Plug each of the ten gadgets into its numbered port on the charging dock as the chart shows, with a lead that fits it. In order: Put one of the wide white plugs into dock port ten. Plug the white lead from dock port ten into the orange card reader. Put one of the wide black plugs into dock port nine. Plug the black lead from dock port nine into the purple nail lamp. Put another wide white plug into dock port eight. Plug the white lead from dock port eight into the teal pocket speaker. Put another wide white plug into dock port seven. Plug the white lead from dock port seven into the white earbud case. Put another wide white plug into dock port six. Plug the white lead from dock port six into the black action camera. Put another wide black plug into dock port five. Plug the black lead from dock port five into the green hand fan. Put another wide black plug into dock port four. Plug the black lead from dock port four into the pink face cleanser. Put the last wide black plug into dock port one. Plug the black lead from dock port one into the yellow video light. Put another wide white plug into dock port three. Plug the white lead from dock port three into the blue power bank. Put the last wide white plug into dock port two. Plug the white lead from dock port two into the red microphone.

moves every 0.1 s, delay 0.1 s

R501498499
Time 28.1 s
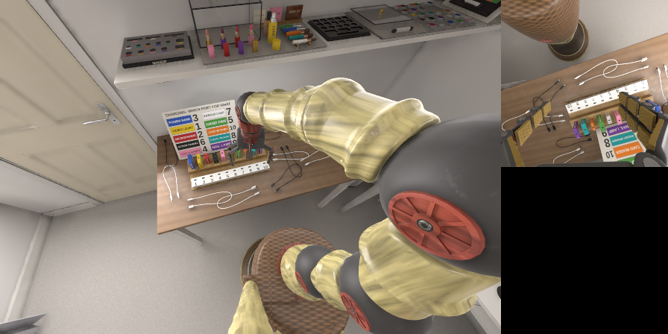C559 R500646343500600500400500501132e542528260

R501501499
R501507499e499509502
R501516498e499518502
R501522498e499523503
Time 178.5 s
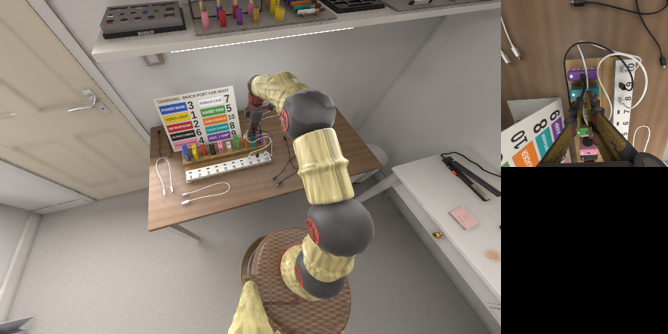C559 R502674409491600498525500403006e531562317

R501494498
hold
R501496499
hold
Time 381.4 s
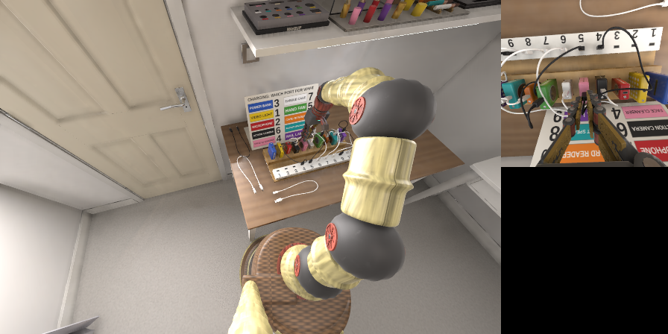C559 R575670399498600508403500474009e559549303

hold
hold
hold
R500497499
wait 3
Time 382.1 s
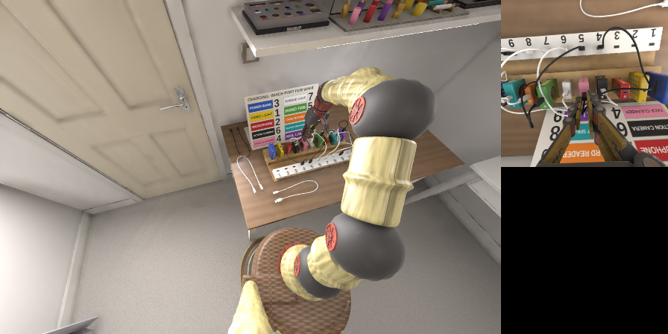C559 R575669399498600508403500474009e559549303

R500500498
R500502498500500500517
R500502499
R500500499
hold
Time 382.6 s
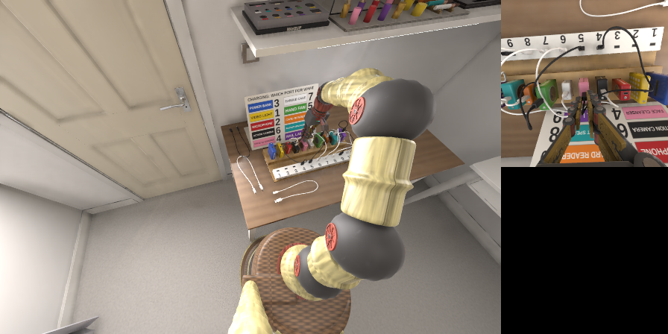C559 R575670399498600508403500474009e559549303

hold
hold
hold
hold
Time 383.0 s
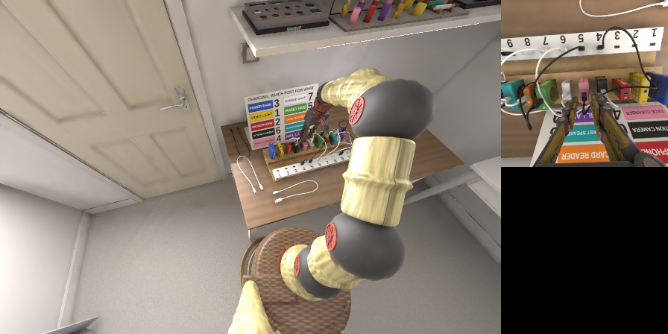C559 R575670399498600508403500474026e559549303

hold
R501497495
R502494491
R503490487
R504486485
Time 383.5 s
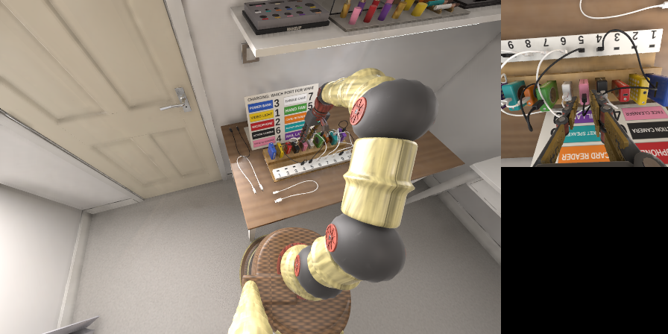C559 R575670397498600508403500474027e559548302

R503486488
R502489492
R501494496
hold
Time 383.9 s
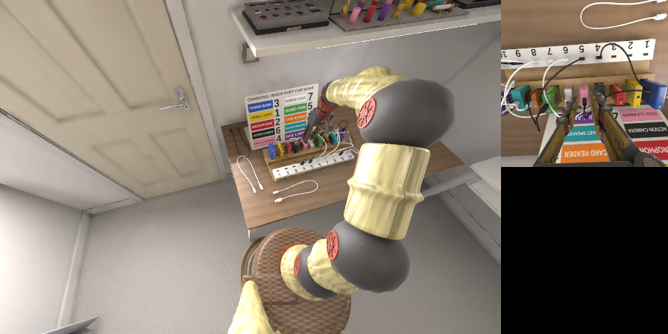C559 R576665393498600508403500474027e559545297

hold
hold
R500498499
R500495498
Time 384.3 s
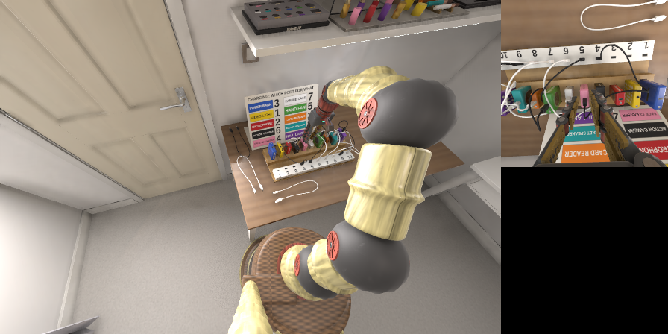C559 R576665393498600508403500474027e559545297

R500491497
R499482493500498500500
R497473487500496500500
R492468482500490500500
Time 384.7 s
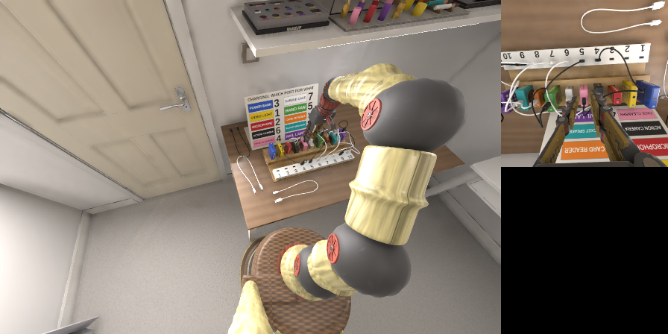C559 R576660391498600508404500473027e558543294

R486472478499482500500
R481479478498474499500
R477487479498470499500
R474492481498468499500
